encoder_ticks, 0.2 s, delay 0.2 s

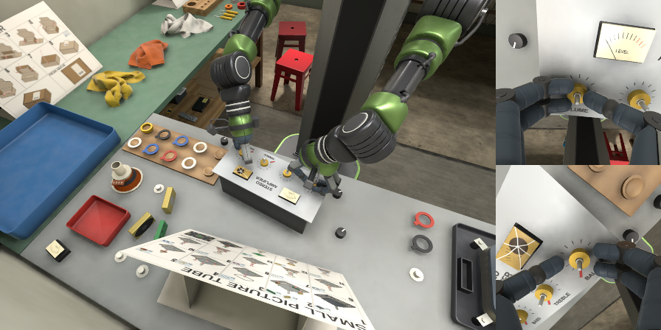R joints -11 -2 81 30 -48 131, 482 -96 118, 1 1 -100, -69 -72 -1, 30, tips 0 -24 129, 12 23 130, -12 23 130. L joints -7 5 74 40 -77 89, 482 112 120, -1 1 -100, 3 -100 -1, 10, tips 0 13 128, 12 -13 131, -12 -14 131. Torso joints 834. Base. Camera 854 176 703, -48 -33 -81, -53 85 -4
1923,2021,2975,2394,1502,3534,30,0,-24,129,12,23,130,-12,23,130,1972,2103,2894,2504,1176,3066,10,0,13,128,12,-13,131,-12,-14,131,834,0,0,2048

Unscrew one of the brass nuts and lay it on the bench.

1922,2025,2966,2390,1503,3537,35,0,-29,132,12,23,130,-12,23,130,1929,2023,2983,2383,1484,3534,0,0,10,128,12,-8,128,-12,-7,126,834,0,0,2048
